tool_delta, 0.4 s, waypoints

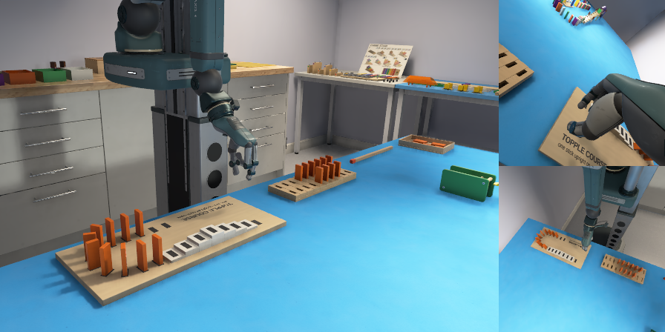R -10 340 979, 1 100 -1, 68 -2 -73, 17, tips 15 24 124, 15 70 125, 6 44 74. Base. Camera 433, 1 31 95, 100 -2 0

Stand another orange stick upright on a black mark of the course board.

R501500500500500500501t500500500i500500500m500500500 B384500498
